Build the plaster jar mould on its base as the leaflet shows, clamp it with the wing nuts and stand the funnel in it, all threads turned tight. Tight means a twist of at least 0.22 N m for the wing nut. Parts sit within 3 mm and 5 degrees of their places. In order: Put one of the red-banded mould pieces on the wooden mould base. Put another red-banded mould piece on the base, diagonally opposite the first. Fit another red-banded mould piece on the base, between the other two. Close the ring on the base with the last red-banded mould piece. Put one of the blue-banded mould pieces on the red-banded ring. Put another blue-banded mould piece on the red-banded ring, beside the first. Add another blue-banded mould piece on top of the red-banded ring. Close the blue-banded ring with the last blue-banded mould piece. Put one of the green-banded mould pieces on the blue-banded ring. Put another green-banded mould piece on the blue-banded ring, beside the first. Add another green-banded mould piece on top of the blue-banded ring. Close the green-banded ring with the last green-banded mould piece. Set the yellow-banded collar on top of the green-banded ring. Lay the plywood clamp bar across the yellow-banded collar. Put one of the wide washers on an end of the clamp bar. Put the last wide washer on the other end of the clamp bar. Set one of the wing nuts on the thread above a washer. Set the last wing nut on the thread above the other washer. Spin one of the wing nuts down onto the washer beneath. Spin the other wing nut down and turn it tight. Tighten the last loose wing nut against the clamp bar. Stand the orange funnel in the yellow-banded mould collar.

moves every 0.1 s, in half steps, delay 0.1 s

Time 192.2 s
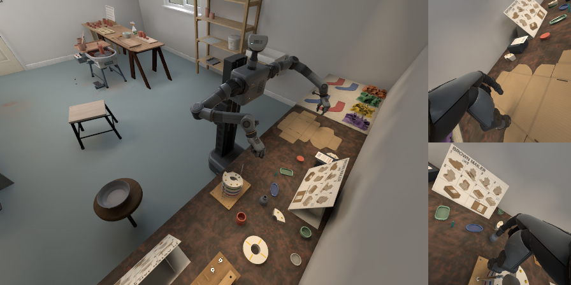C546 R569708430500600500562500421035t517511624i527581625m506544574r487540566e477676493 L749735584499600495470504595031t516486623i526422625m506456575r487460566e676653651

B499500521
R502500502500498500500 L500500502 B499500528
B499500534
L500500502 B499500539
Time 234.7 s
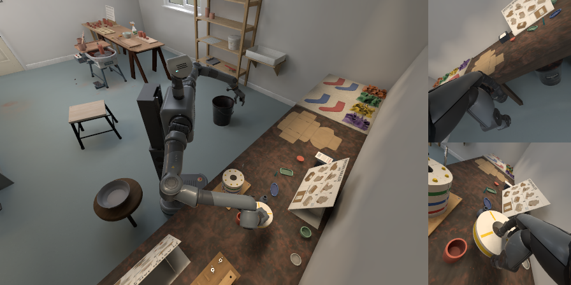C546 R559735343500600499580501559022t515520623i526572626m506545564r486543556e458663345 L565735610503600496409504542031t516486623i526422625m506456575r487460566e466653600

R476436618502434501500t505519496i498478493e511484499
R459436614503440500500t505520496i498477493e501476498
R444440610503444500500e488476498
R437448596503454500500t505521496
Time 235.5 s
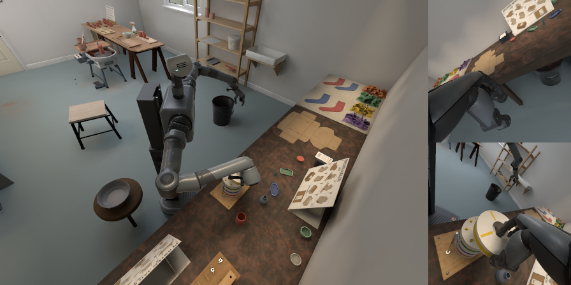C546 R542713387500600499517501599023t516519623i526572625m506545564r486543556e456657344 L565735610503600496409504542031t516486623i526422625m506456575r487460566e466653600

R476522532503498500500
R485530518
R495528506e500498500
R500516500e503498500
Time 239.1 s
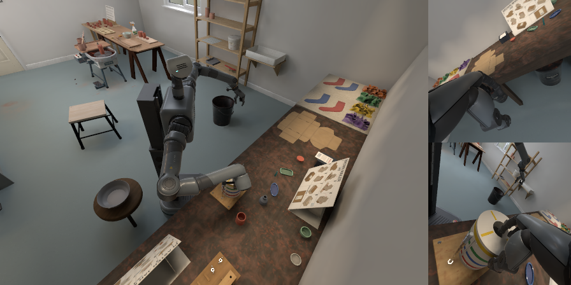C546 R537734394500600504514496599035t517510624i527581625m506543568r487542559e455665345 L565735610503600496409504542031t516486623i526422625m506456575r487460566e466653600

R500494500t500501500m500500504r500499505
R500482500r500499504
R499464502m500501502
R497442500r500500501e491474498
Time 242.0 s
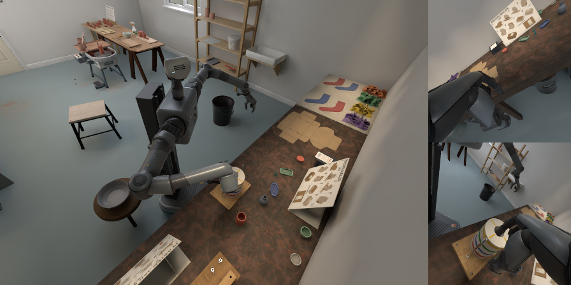C546 R522712378501600504531496595036t517510624i527582625m506544575r487540567e431659344 L587735587502600496418504557031t516486623i526422625m506456575r487460566e487653594

R495486460499516497500
R491496432499526495500
R488512410499540495500e447528520
R487528395497552494500e442522524
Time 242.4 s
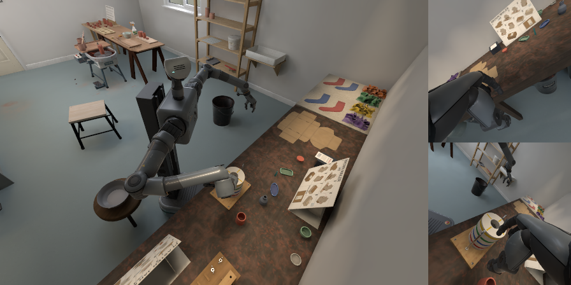C546 R521710367504600503546496589037t517510624i527583625m506544575r487540567e425663346 L587735586502600496418504557031t516486623i526422625m506456575r487460566e487653594

R488538391493562491500
R488542393492568493500
R489540396491570495500
R490540399490570494500
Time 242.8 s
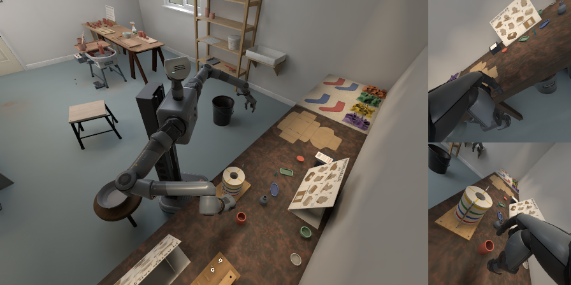C546 R518719343509600496582495557037t517510624i527583625m506544575r487540567e412669352 L587735586502600496418504557031t516486623i526422625m506456575r487460566e487653594

R491540404489572496500
R493540405488572497500
R493538405487570499500
R493538405487570499500
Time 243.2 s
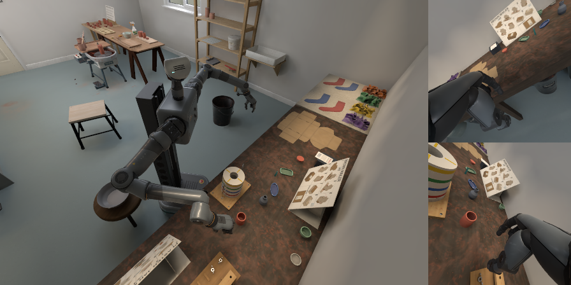C546 R516726324506599485599496514037t517510624i527583625m506544575r487540567e407669355 L587735586502600496418504557031t516486623i526422625m506456575r487460566e487653594

R494538404487570499500
R494540399487570502500
R495542390488570505500
R493544385488570505500
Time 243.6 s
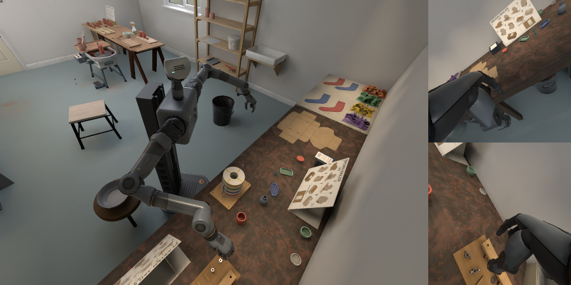C546 R513734302495597476593496463037t517510624i527583625m506544575r487540567e411678356 L587735586502600496418504557031t516486623i526422625m506456575r487460566e487653594

R495544390490560506500
R496542400491550507500
R495538418494536503500
R496536435495522501500
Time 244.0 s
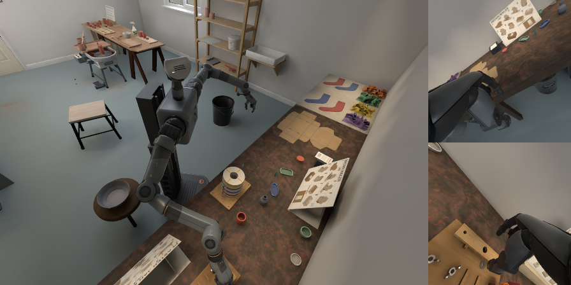C546 R510745276478595476564496423037t517510624i527583625m506544575r487540567e427689353 L587735586502600496418504557031t516486623i526422625m506456575r487460566e487653594

R496542447495512501500
R498548455
R500544472
R502532489
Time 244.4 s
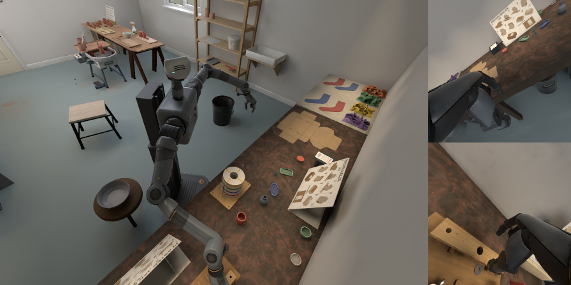C546 R509755266475594477558495419037t517510624i527583625m506544575r487540567e438693353 L587735586502600496418504557031t516486623i526422625m506456575r487460566e487653594

R501516498
hold
hold
R502500501
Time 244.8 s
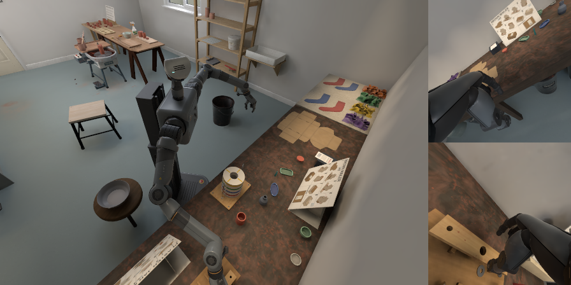C546 R509758265475594476558495419037t517510624i527583625m506544575r487540567e440695354 L587735586502600496418504557031t516486623i526422625m506456575r487460566e487653594

hold
hold
hold
R502498501
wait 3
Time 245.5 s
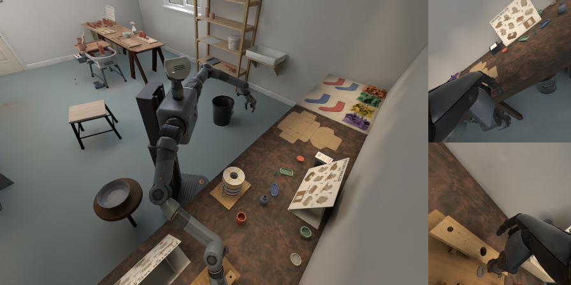C546 R509758265475594476559495419037t517510624i527583625m506544575r487540567e441695354 L587735586502600496418504557031t516486623i526422625m506456575r487460566e487653594

R498510503
R495522509500498500500
R495536509
R496542507
R500538504
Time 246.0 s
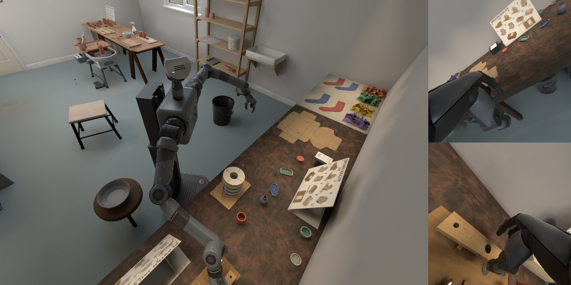C546 R509762266475594476559495420037t517510624i527583625m506544575r487540567e441697355 L587735586502600496418504557031t516486623i526422625m506456575r487460566e487653594

R501528503
R500514500
hold
hold
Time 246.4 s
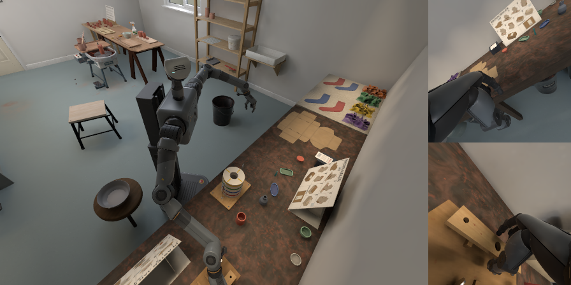C546 R509769267475594476559495420037t517510624i527583625m506544575r487540567e443699356 L587735586502600496418504557031t516486623i526422625m506456575r487460566e487653594

Rt500502500i500497500
Rt500508500i499492500
Rt500511500i499488500
Rt500510500i499489500
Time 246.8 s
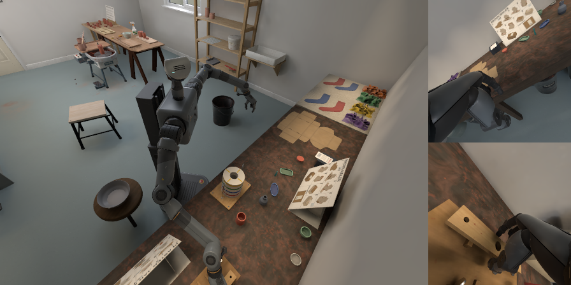C546 R509769267476594476559495420030t517514624i526578625m506544575r487540567e443699356 L587735586502600496418504557031t516486623i526422625m506456575r487460566e487653594

Rt500508500i499495500
Rt501502500i500495499m500500499
Rt502513497i499485496m500500497r500500497
Rt502523494i498475492
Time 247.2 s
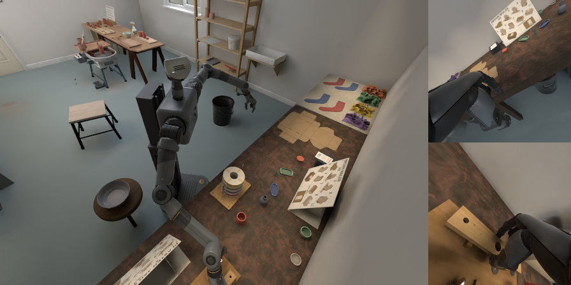C546 R509769267476594476559495420023t517518624i526572625m506544575r487540566e443699356 L587735586502600496418504557031t516486623i526422625m506456575r487460566e487653594

Rt503526493i498474491m500500497r500500497
Rt504529492i498471490m500500497r500500497
Rm500500497r500500497
Rm500500497r500500497
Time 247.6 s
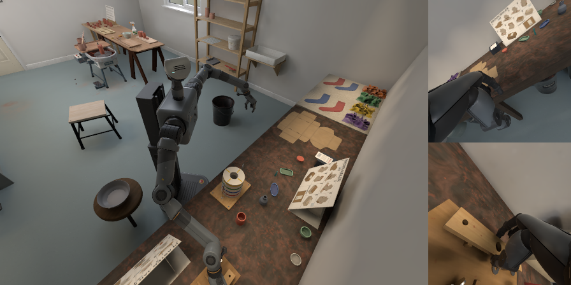C546 R508769267476594476559495420021t515520623i526571625m506544571r487540563e443699356 L587735586502600496418504557031t516486623i526422625m506456575r487460566e487653594

Rt506527492i498472490m500500497r500500497
R500496500t506525494i498475492m500500497
R500486500t506523494i498476492m500500497r500501498
R500474500t506522495i498477493m500500497r500501498
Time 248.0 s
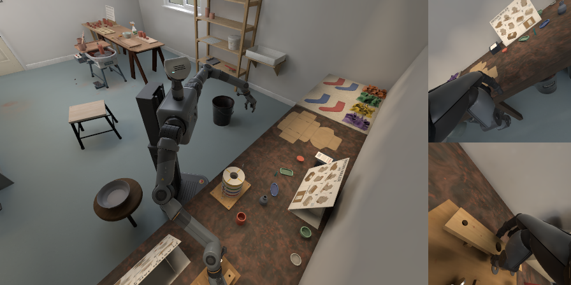C546 R509769267476594476559495420021t515520623i526571625m506544567r487540559e443699356 L587735586502600496418504557031t516486623i526422625m506456575r487460566e487653594

R500462500500498500500t505521495i498478493m500501498
R502454504500494500500m500501498r500501499
R513446517500484500500t504520496i498479494
R527438532500474500500
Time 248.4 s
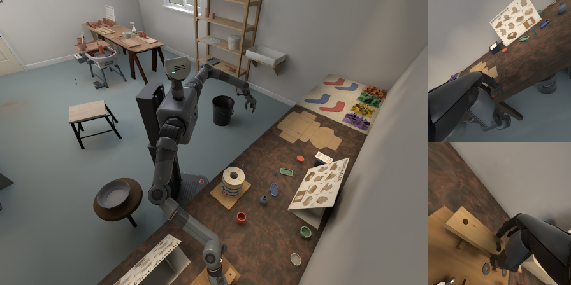C546 R509760268477594475562494422022t516519623i526571625m506545564r487542557e439696355 L587735586502600496418504557031t516486623i526422625m506456575r487460566e487653594

R548436553501460498500t504522495i498478493r500501499e463458483
R564440572500448500500
R573448585500438500500
R578456588503432499500
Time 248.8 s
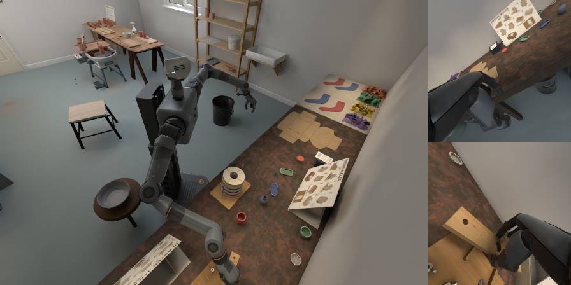C546 R521747280486594468584494446022t515519623i526570625m506545563r486543556e431688352 L587735586502600496418504557031t516486623i526422625m506456575r487460566e487653594

R575462586503428499500t505523495i498477493
R570468583501428498500
R565470582501428498500
R559470581501428498500
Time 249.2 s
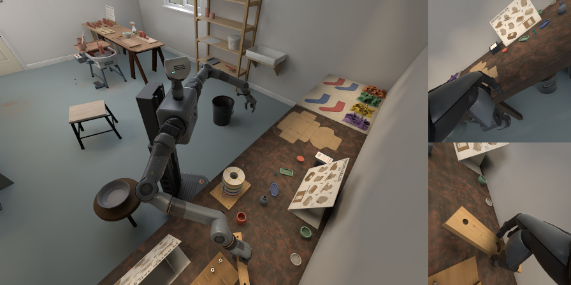C546 R538740299504594466600494497022t516519623i526570625m506545563r486543556e431676347 L587735586502600496418504557031t516486623i526422625m506456575r487460566e487653594

R551470583503428499500
R544468584503428499500
R539466588501426498500t505522495i498478493
R533468591503426499500
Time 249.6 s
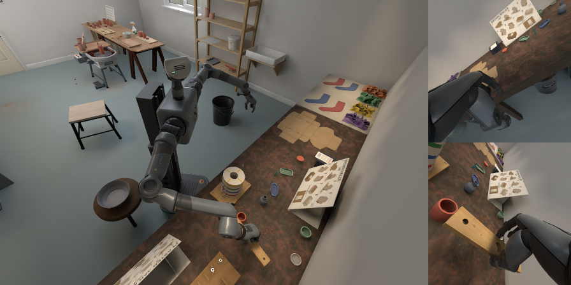C546 R549733317521594473587495549022t516519623i526570625m506545563r486543556e437666343 L587735586502600496418504557031t516486623i526422625m506456575r487460566e487653594

R525468591503426499500e541526501
R518466592503428499500e544518500
R509468596503428499500e543516502
R501468598503428499500
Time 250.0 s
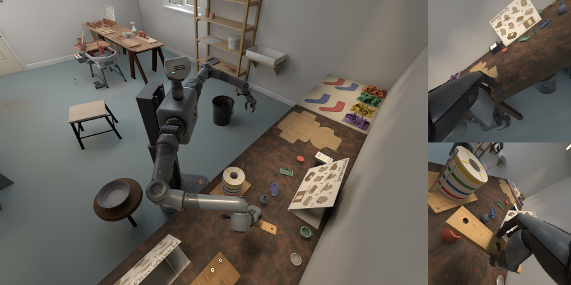C546 R554727335531594487554494584022t517519623i526570625m506545563r486543556e445672344 L587735586502600496418504557031t516486623i526422625m506456575r487460566e487653594

R493468600502428501500
R483468604502428501500
R473468609502428501500
R466468614502428501500e536500502
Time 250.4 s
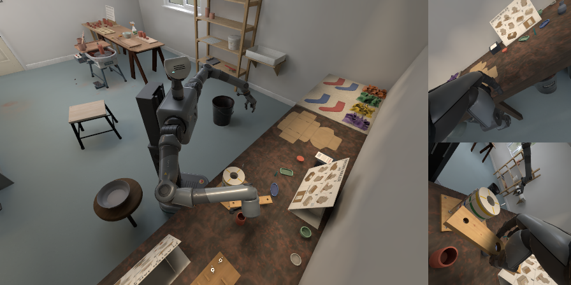C546 R552720361532594507496493600022t517519623i526570625m506545563r486543556e454674344 L587735586502600496418504557031t516486623i526422625m506456575r487460566e487653594

R461468614500434500500
R460472608499444502500
R463480594501456503500
R469484581502468501500
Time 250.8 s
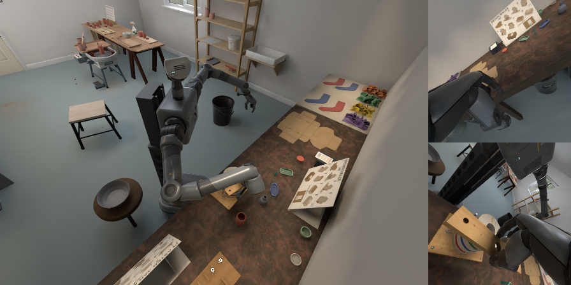C546 R544714386525595520452494588022t517519623i526570625m506545563r486543556e460675345 L587735586502600496418504557031t516486623i526422625m506456575r487460566e487653594

R471492573502482501500
R472500567
R477514556
R483524541
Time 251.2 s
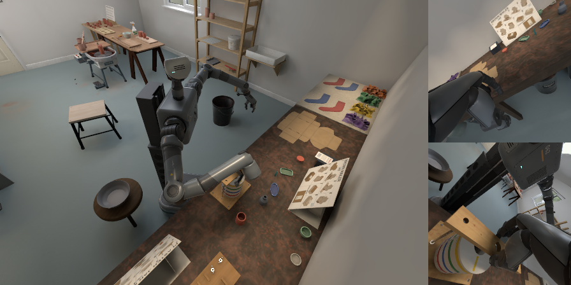C546 R537713401523595523443493582022t517519623i526570625m506545563r486543556e461677346 L587735586502600496418504557031t516486623i526422625m506456575r487460566e487653594

R492530521e498508503
R499528506e499504502
R500518500
hold
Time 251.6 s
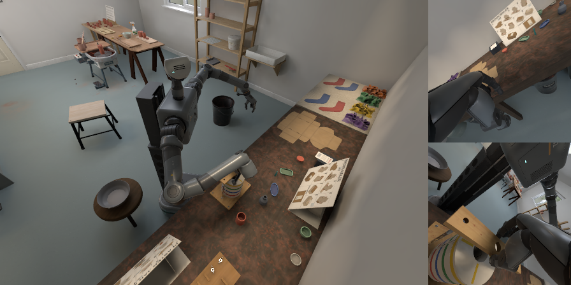C546 R536719406522594524443493582022t517519623i526570625m506545563r486543556e461679346 L587735586502600496418504557031t516486623i526422625m506456575r487460566e487653594

hold
hold
hold
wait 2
R498498499
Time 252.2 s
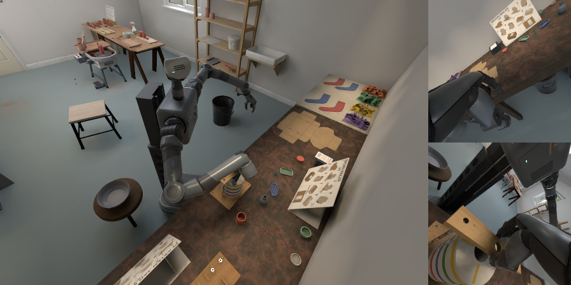C546 R536719406523594524443493582022t517519623i526570625m506545563r486543556e460679346 L587735586502600496418504557031t516486623i526422625m506456575r487460566e487653594

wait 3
R500504500500496500500
R502506501500494500500
R502506501501494498500
R502506501499494497500
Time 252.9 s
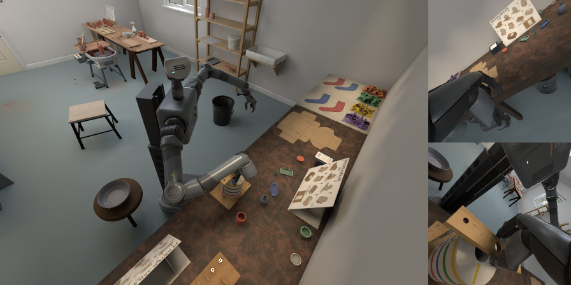C546 R536720406522594525441493580022t517519623i526570625m506545563r486543556e461680347 L587735586502600496418504557031t516486623i526422625m506456575r487460566e487653594

R500504500
R500502500500498500500
hold
hold
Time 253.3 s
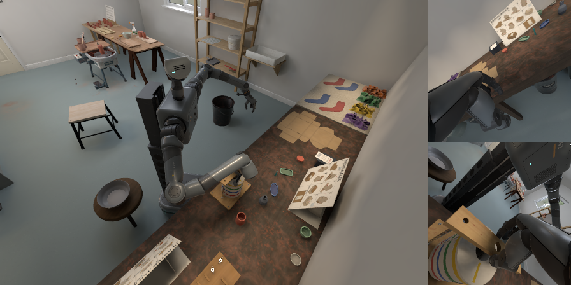C546 R536721406522594525438494579022t517519623i526570625m506545563r486543556e462680347 L587735586502600496418504557031t516486623i526422625m506456575r487460566e487653594

R500504500
R499510502
R499514502
R500516500
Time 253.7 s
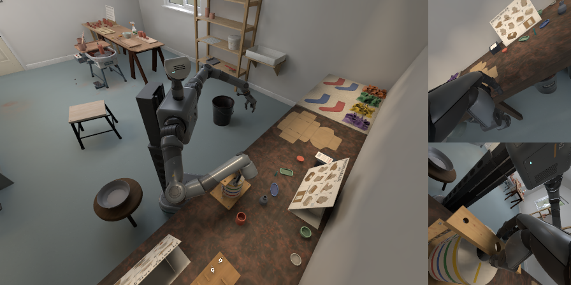C546 R536722406522594525438493578022t517519623i526570625m506545563r486543556e462681347 L587735586502600496418504557031t516486623i526422625m506456575r487460566e487653594

R500520500
R498524499
R498522499
R500518500
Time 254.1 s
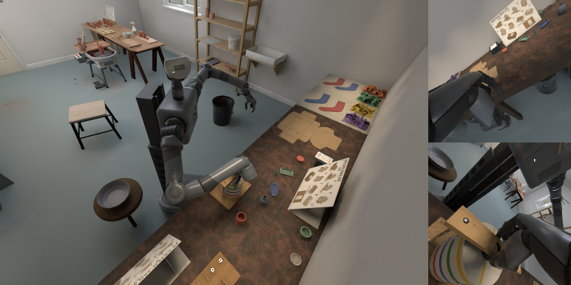C546 R536726406522594525438493578022t517519623i526570625m506545563r486543556e461682348 L587735586502600496418504557031t516486623i526422625m506456575r487460566e487653594

R500512500
hold
hold
hold
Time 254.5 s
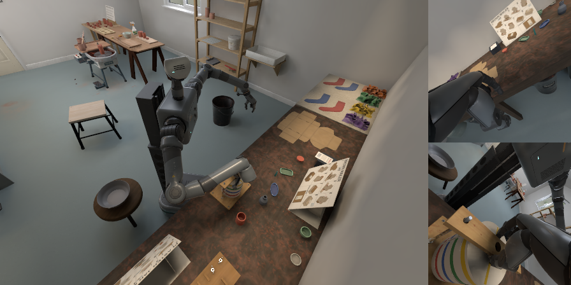C546 R536729406522594525438494578022t516519623i526570625m506545563r486543556e461683348 L587735586502600496418504557031t516486623i526422625m506456575r487460566e487653594

Rt502512498i499488497 L502488497
Rt500499500i500499500 L504472489
Ri500501500 L513458466
Rt500498500i500501500 L521448440
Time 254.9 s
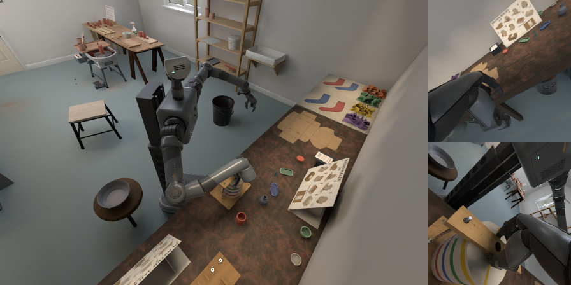C546 R536729406522594525438494578024t516518623i526572625m506545563r486543556e461683348 L588731585502600496418504557031t516486623i526422625m506456575r487460566e487652594

Rt500498500i500502500 L531448412502500501500
Rt500497500i500502500 L537454389
Rt501491500i501509500m500499504r500499504 L532456378502500501500
Rt501488500i501512499m500500506r500497506 L522458376
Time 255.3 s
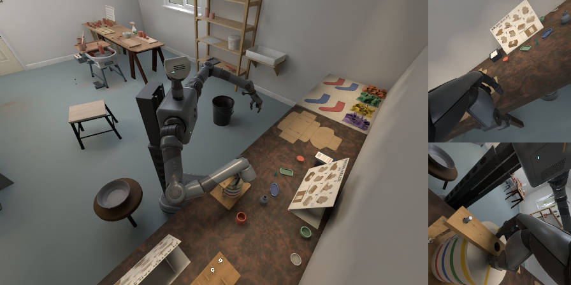C546 R536729406522594525438494578026t516517623i526574625m506545563r486543556e461683348 L594721564501600497418503557031t516486623i526422625m506456575r487460566e490649593

Rt501487500m500500506r500497507 L502458374502500501500
R501500498t501489500i500503500m500500506r500499506 L483456374
R501488498t502492500i500499501m500500505r500500504 L463456381502500501500
R501476498m500500504r500501503 L446460387
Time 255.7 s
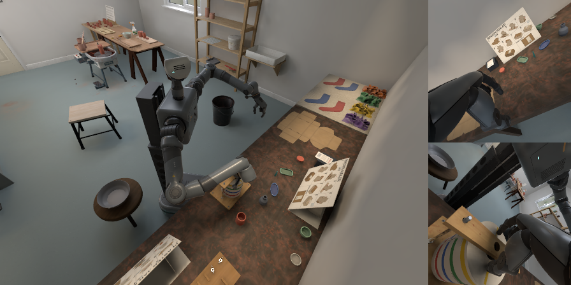C546 R536729406522594525438494578043t517505623i527585625m506544571r487540564e461683348 L593711537500600499418501557031t516486623i526422625m506456575r487460566e494651592

R500462500t500504500 L434464399500500500500
R499454502500502500500t499507500r500500501 L430472413500500500500
R499456502498512503500m500500501 L437488426
R504460500494524506500 L450504438
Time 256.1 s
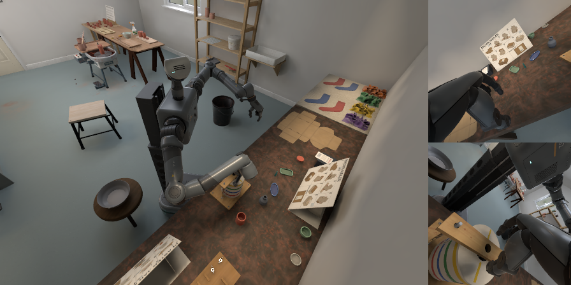C546 R536720406522594524440494580040t517507623i527583625m506544574r487540567e462681347 L579704516501600500418500557031t516486623i526422625m506456575r487460566e494648592

R515460497492540509500 L469518461e509510496
R526458495490554513500 L485522482
R537464492491564516500 L494514494
R543470490493568519500
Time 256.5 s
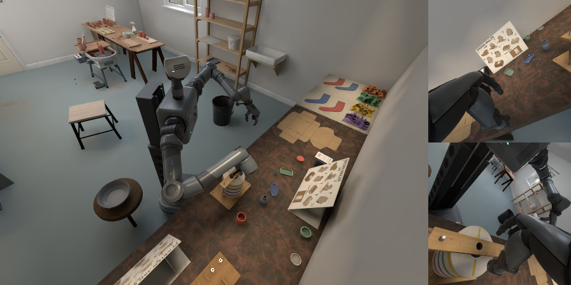C546 R540711404520597510471496595039t517509623i527583625m506544575r487540567e460675345 L573708508500600500417500557031t517486623i526422625m506456575r487460566e495650591

R545472487496568519500
R546474485498566520500
R547474483499562518500
R544478484501556514500
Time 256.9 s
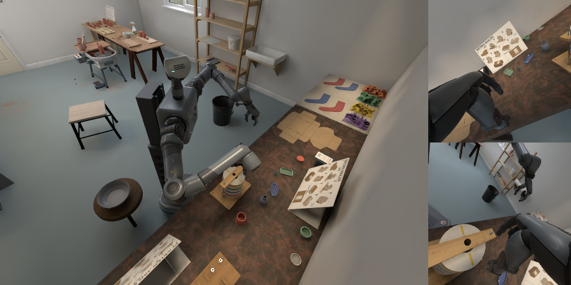C546 R550705401508600500521498598039t517509623i527583625m506544575r487540567e463670344 L573708508500600500418500557031t517486623i526422625m506456575r487460566e495650591

R535494488503542511500
R524512491502526508500
R513520494501512503500 L500500500
R505522499
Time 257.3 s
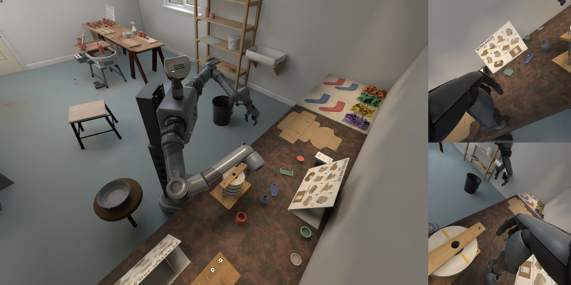C546 R557705398499600500547500588039t517509623i527583625m506544575r487540567e466669345 L573708508500600500418500557031t517486623i526422625m506456575r487460566e495650591

R500514500
hold
hold
hold
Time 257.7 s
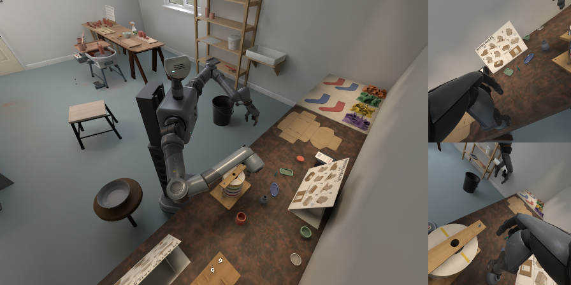C546 R557708398500600500548500588039t517509623i527583625m506544575r487540567e465670345 L573708508500600500418500557031t517486623i526422625m506456575r487460566e495650591

B501500497
B505500487
B510500471
R502502497 L503502495 B514499456
R503504495500502500500 B518499444
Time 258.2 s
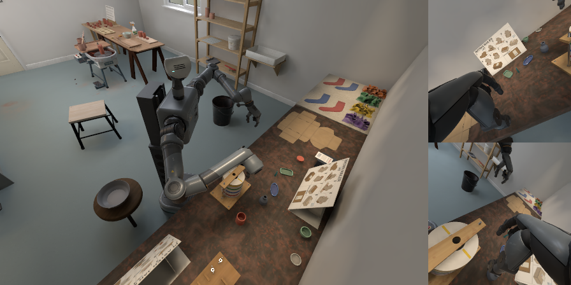C546 R556707394500600500551500586039t517509623i527583625m506544575r487540567e463670344 L576708503500600499420501560031t517486623i526422625m506456575r487460566e502650589

B521499437
R499500497 B523498432
B524498428
B524498429
